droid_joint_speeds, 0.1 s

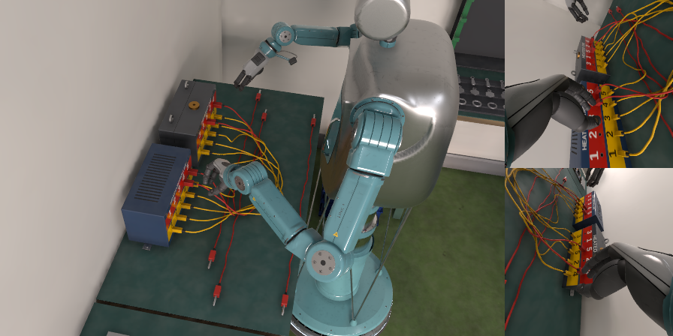R joints 3 49 -6 113 66 -52 -53, 452 -304 939, 41 -8 -91, 45 88 12, 22, tips 15 28 125, 24 65 125, 7 65 125. L joints 11 40 -26 122 35 -52 -32, 450 177 939, 50 9 -86, -41 90 -15, 22, tips 15 -28 124, 24 -65 125, 6 -65 125. Torso joints 384. Base. Camera 181 1093 2048, 11 -67 -73, -98 -19 3

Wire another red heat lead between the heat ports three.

[-0.57, -0.07, 0.50, 0.15, -0.33, 0.28, 0.50, 0.77, 0.000, 0.000, 0.000, 0.000, 0.000, 0.000, 0.000, 0.000, 0.000, -0.63, -0.07, 0.48, 0.20, -0.51, 0.22, 0.49, 0.77, 0.000, 0.000, 0.000, 0.000, 0.000, 0.000, 0.000, 0.000, 0.000, 0.000, 0.000, 0.000, 0.00]
